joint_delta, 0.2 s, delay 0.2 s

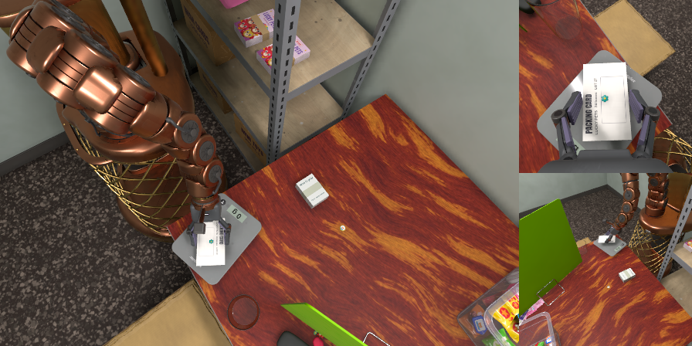R joints -23 7 13 36 -113 17 -35, 521 39 61, 52 -32 -80, -52 -85 0, 76. Torso joints 499. Camera 724 61 914, -32 21 -92, 55 83 0

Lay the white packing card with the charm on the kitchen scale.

R499505501501482502520499
